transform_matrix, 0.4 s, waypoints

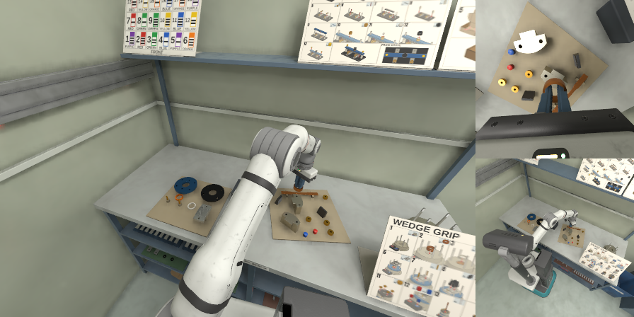R -197 -606 171, 0 0 -100, 75 -66 0, 9. Base. Head -77 36. Camera -59 64 780, 18 -79 -58, -98 -22 0
matrix: 0.663 0.749 0.002 -0.197 0.749 -0.663 0.005 -0.606 0.005 -0.002 -1.000 0.171; gripper: 0.009
base: 0.000 0.000 0.000
head: -1.350 0.625

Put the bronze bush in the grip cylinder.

matrix: 0.663 0.749 0.000 -0.197 0.749 -0.663 0.005 -0.606 0.004 -0.003 -1.000 0.172; gripper: 0.014
base: -0.015 0.000 0.005
